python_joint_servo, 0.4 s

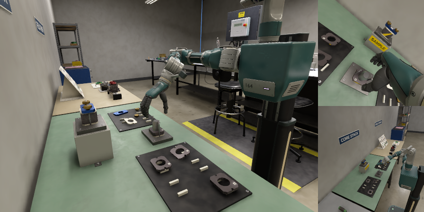R joints 100 77 -105 135 54 -65 67, 451 -218 115, 1 3 -100, 100 -1 1, 80, tips 15 -1 124, 21 94 125, 4 94 126, -13 95 122, -27 93 107. Torso joints 693. Base. Camera 780 460 390, -43 -85 -31, -89 46 -3
arm.servo_j([1.752, 1.346, -1.834, 2.352, 0.949, -1.141, 1.175])
arm.gripper.move(0.080)
arm.move_thumb(0.015, -0.001, 0.124)
arm.move_index(0.021, 0.094, 0.125)
arm.move_middle(0.004, 0.094, 0.126)
arm.move_ring(-0.013, 0.095, 0.122)
arm.move_little(-0.027, 0.093, 0.107)
torso.move(0.693)
base.move(0.000, 0.000, 0.000)

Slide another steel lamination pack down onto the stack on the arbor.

arm.servo_j([1.700, 1.009, -1.837, 2.449, 0.724, -1.317, 1.585])
arm.move_thumb(0.015, -0.001, 0.125)
arm.move_middle(0.004, 0.093, 0.126)
arm.move_little(-0.027, 0.093, 0.108)
torso.move(0.692)
